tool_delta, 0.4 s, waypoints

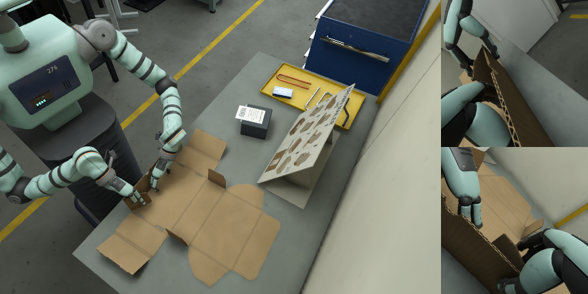R -299 894 415, 9 99 -5, 85 -10 -52, 31, tips 12 23 105, 18 86 105, 4 48 106. L -217 940 514, 0 100 -1, 49 1 87, 71, tips 13 2 104, 18 -81 105, 3 -81 104. Base. Camera 1773, 0 81 58, 100 -1 0

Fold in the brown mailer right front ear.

R513496499500500500471t502516494i500490502m500493496 L501502510499501500485t501495501i500500500m501502502 B500500500
